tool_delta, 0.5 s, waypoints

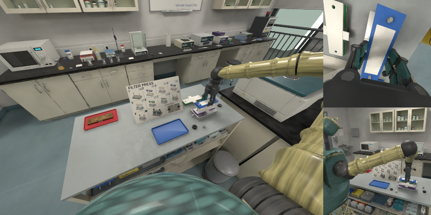R 360 556 646, 0 100 0, 41 0 -91, 55. Base. Head -14 44. Camera 687, 0 69 72, 100 0 0

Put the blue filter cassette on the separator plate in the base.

R500500555500500500490 B500500500
